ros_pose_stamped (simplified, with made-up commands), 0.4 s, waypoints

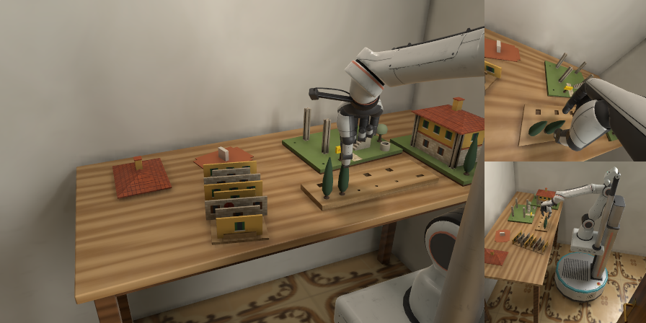R 473 -17 140, 0 0 -100, 86 -52 0, 25, tips 21 34 177, 22 98 179, 9 62 105, -14 57 93, -31 55 85. Base. Camera -329 565 621, 84 -30 -46, -35 -94 -3
pose: {position: {x: 0.4731, y: -0.0166, z: 0.1401}, orientation: {x: 0.870, y: 0.492, z: -0.001, w: 0.001}}
gripper: {position: 0.0250}
thumb: {thumb_x: 0.0211, thumb_y: 0.0338, thumb_z: 0.1768}
index: {index_x: 0.0217, index_y: 0.0982, index_z: 0.1787}
middle: {middle_x: 0.0089, middle_y: 0.0620, middle_z: 0.1050}
ring: {ring_x: -0.0138, ring_y: 0.0571, ring_z: 0.0935}
little: {little_x: -0.0305, little_y: 0.0553, little_z: 0.0847}
base: {forward: 0.0000, left: 0.0000, turn_left: 0.000}

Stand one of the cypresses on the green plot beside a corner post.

pose: {position: {x: 0.4733, y: -0.0169, z: 0.1102}, orientation: {x: 0.870, y: 0.493, z: 0.002, w: 0.002}}
gripper: {position: 0.0188}
thumb: {thumb_x: 0.0214, thumb_y: 0.0392, thumb_z: 0.1761}
index: {index_x: 0.0221, index_y: 0.0914, index_z: 0.1777}
middle: {middle_x: 0.0090, middle_y: 0.0620, middle_z: 0.1034}
ring: {ring_x: -0.0138, ring_y: 0.0572, ring_z: 0.0919}
little: {little_x: -0.0294, little_y: 0.0555, little_z: 0.0831}
